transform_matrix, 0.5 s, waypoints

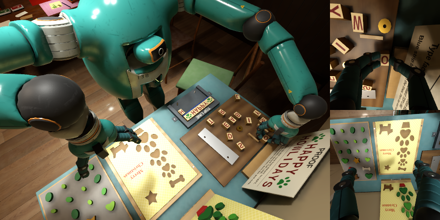R 372 -289 265, 0 0 -100, 0 100 0, 126, tips 0 -75 146, 12 74 147, -12 74 147. L 620 222 42, -1 0 -100, 100 4 -1, 16, tips 0 16 145, 12 -17 146, -12 -16 146. Base. Camera 557 -248 664, -43 32 -85, 63 78 -3
right matrix: -1.000 0.002 0.000 0.372 0.002 1.000 0.001 -0.289 0.000 0.001 -1.000 0.265; gripper: 0.126; thumb: 0.000 -0.075 0.146; index: 0.012 0.074 0.147; middle: -0.012 0.074 0.147
left matrix: -0.044 0.999 -0.005 0.620 0.999 0.044 0.002 0.222 0.002 -0.005 -1.000 0.042; gripper: 0.016; thumb: 0.000 0.016 0.145; index: 0.012 -0.017 0.146; middle: -0.012 -0.016 0.146
base: 0.000 0.000 0.000

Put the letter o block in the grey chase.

right matrix: -1.000 0.002 0.000 0.371 0.002 1.000 0.001 -0.289 0.000 0.001 -1.000 0.265
left matrix: 0.051 0.999 -0.003 0.618 0.999 -0.051 0.003 0.221 0.002 -0.003 -1.000 0.072; gripper: 0.001; thumb: 0.000 0.011 0.144; index: 0.012 -0.013 0.145; middle: -0.012 -0.012 0.145
